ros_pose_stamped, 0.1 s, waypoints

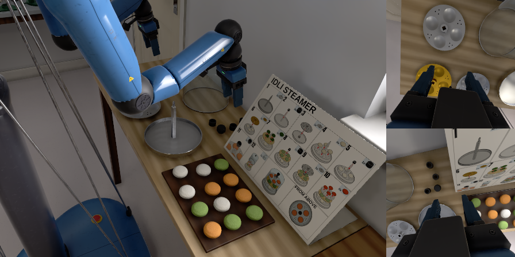R 547 -109 199, 22 0 -98, -1 -100 0, 51. L 465 368 178, 21 0 -98, 0 -100 0, 73. Base. Camera 16 -785 744, 39 68 -63, 88 -47 5
right_pose: {position: {x: 0.5468, y: -0.1088, z: 0.1993}, orientation: {x: 0.994, y: -0.005, z: 0.109, w: 0.001}}
right_gripper: {position: 0.0511}
left_pose: {position: {x: 0.4648, y: 0.3676, z: 0.1779}, orientation: {x: 0.995, y: -0.001, z: 0.104, w: 0.001}}
left_gripper: {position: 0.0727}
base: {forward: 0.0000, left: 0.0000, turn_left: 0.000}

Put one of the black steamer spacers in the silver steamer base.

right_pose: {position: {x: 0.5357, y: -0.0809, z: 0.1864}, orientation: {x: 0.982, y: -0.010, z: 0.187, w: 0.001}}
right_gripper: {position: 0.0448}
left_pose: {position: {x: 0.4985, y: 0.3788, z: 0.1624}, orientation: {x: 0.983, y: -0.001, z: 0.182, w: 0.000}}
left_gripper: {position: 0.0459}
base: {forward: -0.0001, left: -0.0002, turn_left: 0.000}
